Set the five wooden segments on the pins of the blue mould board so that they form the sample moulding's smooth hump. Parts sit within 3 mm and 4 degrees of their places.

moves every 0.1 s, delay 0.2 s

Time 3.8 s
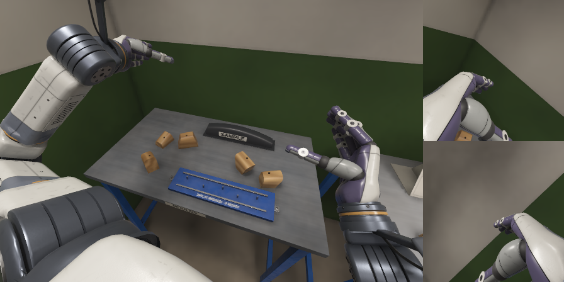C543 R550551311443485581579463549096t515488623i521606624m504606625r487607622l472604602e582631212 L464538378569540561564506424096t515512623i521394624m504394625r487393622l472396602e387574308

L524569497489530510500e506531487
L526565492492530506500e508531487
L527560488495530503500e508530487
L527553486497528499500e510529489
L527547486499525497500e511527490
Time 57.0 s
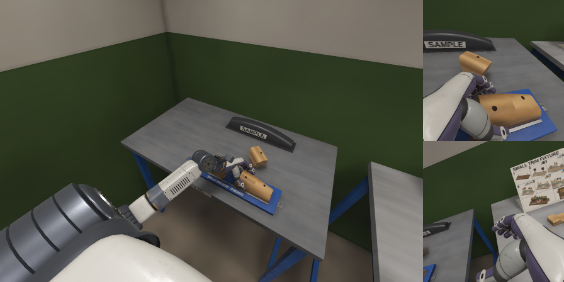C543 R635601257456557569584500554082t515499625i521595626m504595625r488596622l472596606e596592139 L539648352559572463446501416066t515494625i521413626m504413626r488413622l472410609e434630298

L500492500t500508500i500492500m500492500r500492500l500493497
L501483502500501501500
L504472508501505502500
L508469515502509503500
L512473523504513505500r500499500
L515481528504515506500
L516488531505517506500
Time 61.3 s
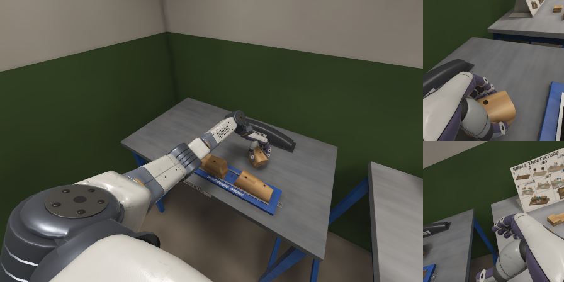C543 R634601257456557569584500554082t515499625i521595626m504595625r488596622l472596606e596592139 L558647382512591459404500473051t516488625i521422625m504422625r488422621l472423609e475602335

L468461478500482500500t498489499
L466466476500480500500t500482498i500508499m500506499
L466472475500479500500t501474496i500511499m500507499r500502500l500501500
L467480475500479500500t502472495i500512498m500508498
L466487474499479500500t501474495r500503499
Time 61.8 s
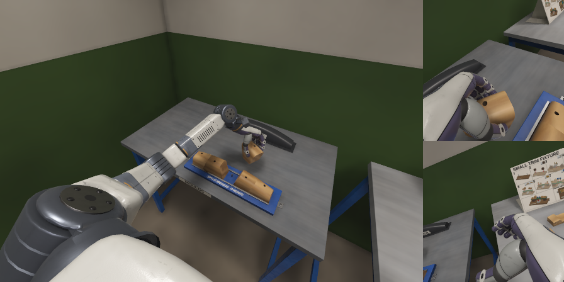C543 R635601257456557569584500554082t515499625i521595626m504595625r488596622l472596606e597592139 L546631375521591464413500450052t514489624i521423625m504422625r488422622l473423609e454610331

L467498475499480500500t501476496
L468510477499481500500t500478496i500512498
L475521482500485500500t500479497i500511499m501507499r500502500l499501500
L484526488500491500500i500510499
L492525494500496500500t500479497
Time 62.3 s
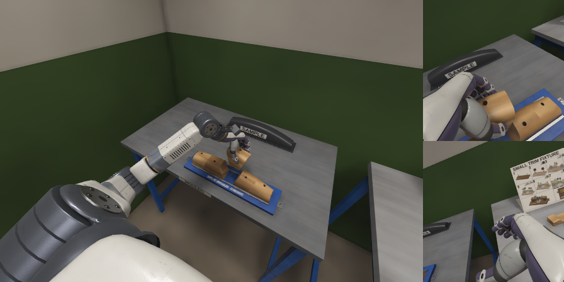C543 R635601257456557569584500554082t515499625i521595626m504595625r488596622l472596606e596592139 L530627363532591474436500423051t515488624i521422625m504422625r487422621l473423609e431615320

L497521498t500480497l500501500
L499515500t500481497
hold
Li500509499
Lt500481498
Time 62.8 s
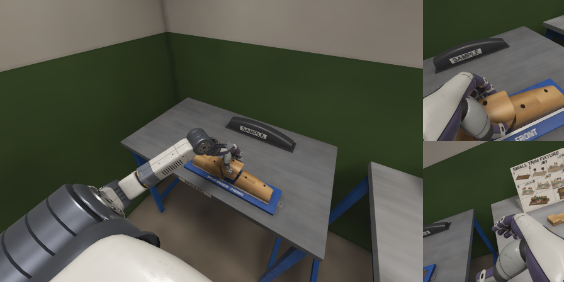C543 R634601257456557569584500554082t515499625i521595626m504595625r488596622l472596606e596592139 L525638360535591476443501418051t515488624i521422625m504422626r487422622l472423609e425618312

hold
L500500499500499501500
L501502499501499502500t500480497
L502504498503499503500
L502505499503499503500
L501506499
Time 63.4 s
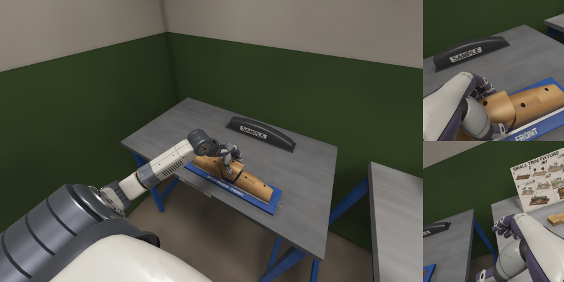C543 R635601257456557569584500554082t515499625i521595626m504595625r488596622l472596606e596592139 L526639360533592477444500417051t515488624i521422625m504422626r487422622l472423609e426619312

L500506500
L499507500500500501500
L500507500
L500507500
L500507500
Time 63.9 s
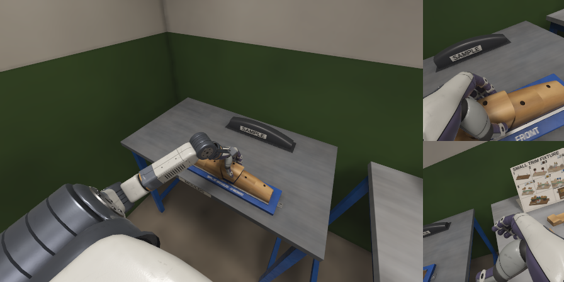C543 R635601257456557569584500554082t515499625i521595626m504595625r488596622l472596606e596592139 L526642360531593480444501417051t515488624i521422625m504422626r487422622l472423609e426619311

L500506500
L500505500
L500504500
hold
hold
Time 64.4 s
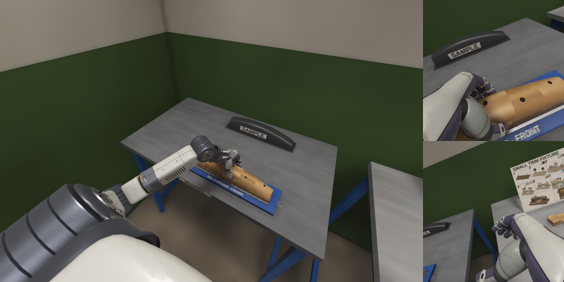C543 R635601257456557569584500554082t515499625i521595626m504595625r488596622l472596606e596592139 L526645360531593480444500417051t515488624i521422625m504422626r487422622l472423609e426620310

L500501499t500485498i500507499m500505498r500501500l501501500
Lt500495500i500503500m500502500l500501500
Lt500501500i500499500m500499500r500499500l500499500
Lt500503500i500497500m500497500r500497500l500497500
Lt500505500i500495500m500495500r500495500l500494500
Lt500506500i500492500m500491500r500492500l500488500
Lt500503500i500494500m500494500l500491500
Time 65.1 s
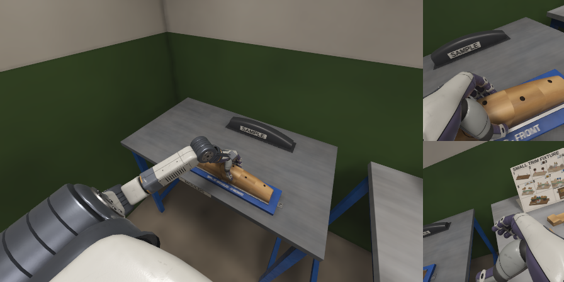C543 R635601257456557569584500554082t515499625i521595626m504595625r488596622l472596606e596592139 L526646359531593480444500417058t515491624i521419626m504419626r487419622l472419609e426620310

Lt500500499i500497500
Lt500499500
Lt500499500
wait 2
L499491501t500508500i500492500m500492499r500491500l500493497
L496480501499499498500
L487468503497497494500
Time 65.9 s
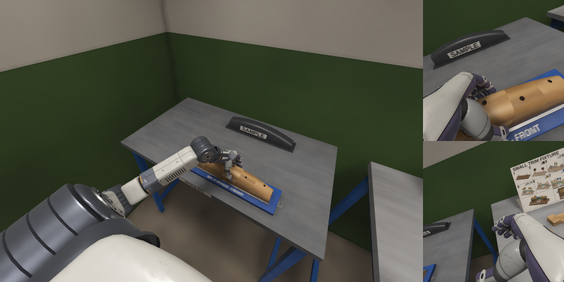C543 R635601257456557569584500554082t515499625i521595626m504595625r488596622l472596606e596592139 L526645360531593480444500417070t515495624i521411626m504411626r487410622l472409608e426620310

L476464504494495491500m500498500l500499500
L467462506492493487500
L462463507491491484500e469491483
L461466507491491483500e471495477
L461468507491491483500e476497475
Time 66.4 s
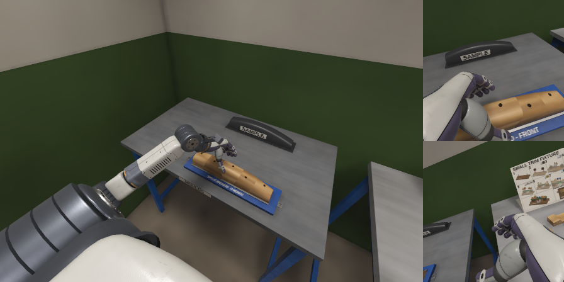C543 R635601257456557569584500554082t515499625i521595626m504595625r488596622l472596606e596592139 L516629361545586475451501413082t515501624i521405626m504405625r487404622l473404606e418616309

L462471507492491484500l500499500e481499474
L465475506493492485500
L472480505495494487500
L478485504496495490500
L484490503497496493500
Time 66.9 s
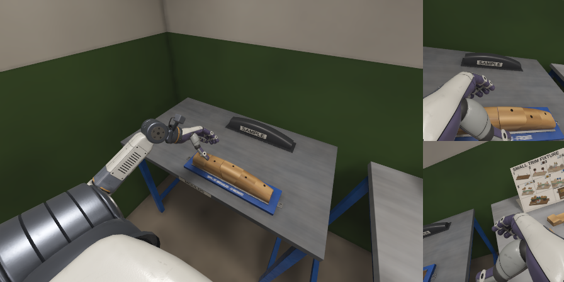C543 R635601257456557569584500554082t515499625i521595626m504595625r488596622l472596606e596592139 L498613365572564474466500406082t515502624i521405626m504405625r487404622l473405607e406615295

L489493502498497495500
L494496501
hold
L500500500500500499500
hold
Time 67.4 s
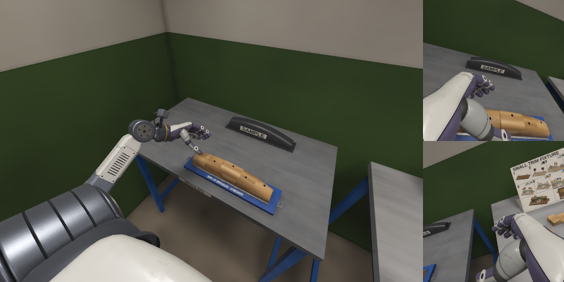C543 R635601257456557569584500554082t515499625i521595626m504595625r488596622l472596606e596592139 L493609366578558476470500405082t515502624i521405626m504405625r487404622l473405607e406616291

L500501500500500500500
hold
hold
hold
hold
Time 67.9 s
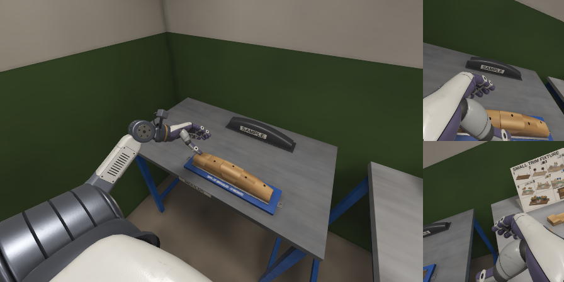C543 R635601257456557569584500554082t515499625i521595626m504595625r488596622l472596606e596592139 L493610366578558476470500405082t515502624i521405626m504405625r487404622l473405607e406617291

hold
hold
hold
hold
hold
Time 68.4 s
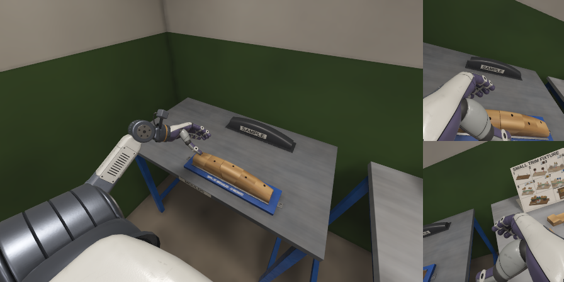C543 R635601257456557569584500554082t515499625i521595626m504595625r488596622l472596606e596592139 L493610366578558476470500405082t515502624i521405626m504405625r487404622l473405607e406617291

done
